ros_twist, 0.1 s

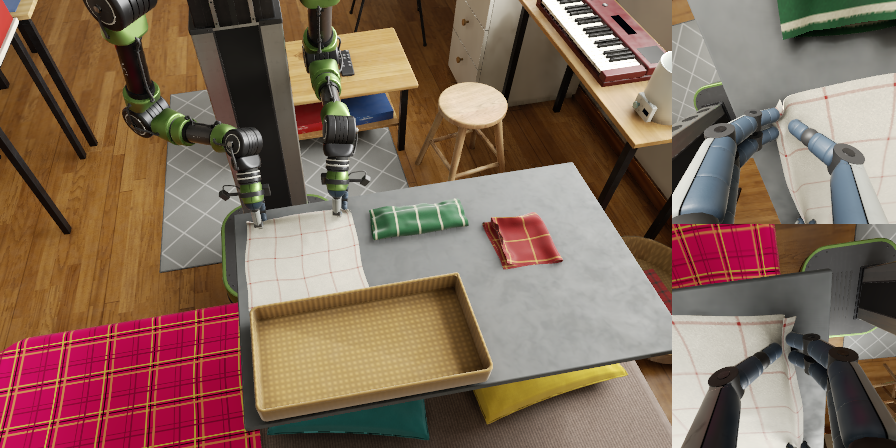R 337 -22 17, 1 0 -100, -100 2 -1, 5, tips 0 -11 146, 12 10 147, -12 11 147. L 338 200 17, 0 0 -100, 96 -29 0, 9, tips 0 13 145, 12 -13 146, -12 -12 147. Base. Camera 1279 95 1115, -63 6 -78, 16 99 -5

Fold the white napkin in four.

right_twist: {linear: {x: 0.016, y: 0.000, z: 0.000}, angular: {x: 0.00, y: 0.00, z: 0.00}}
right_gripper: {position: 0.000}
right_thumb: {thumb_x: 0.000, thumb_y: 0.015, thumb_z: 0.000}
right_index: {index_x: 0.000, index_y: -0.017, index_z: 0.000}
right_middle: {middle_x: 0.000, middle_y: -0.016, middle_z: 0.000}
left_twist: {linear: {x: 0.013, y: -0.002, z: 0.000}, angular: {x: 0.00, y: 0.00, z: 0.00}}
left_gripper: {position: 0.003}
left_thumb: {thumb_x: 0.000, thumb_y: -0.012, thumb_z: 0.004}
left_index: {index_x: 0.000, index_y: 0.020, index_z: 0.009}
left_middle: {middle_x: 0.000, middle_y: 0.014, middle_z: 0.000}
cmd_vel: {linear: {x: 0.000, y: 0.000}, angular: {z: 0.00}}
